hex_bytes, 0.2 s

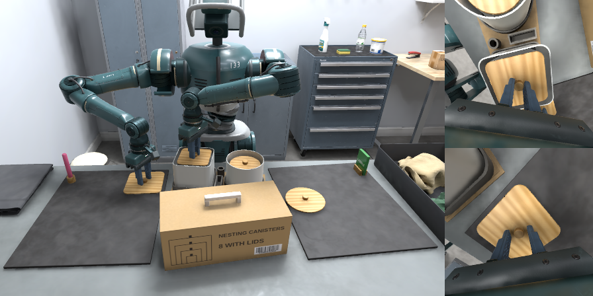R -284 663 938, 0 100 0, -47 0 -88, 34. L -97 565 959, 0 100 0, -52 0 -85, 19. Base. Camera 696, 0 49 87, 100 0 0

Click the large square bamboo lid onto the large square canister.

8008027FC800800800EA37F880985E7ED7DE801EA2800800800
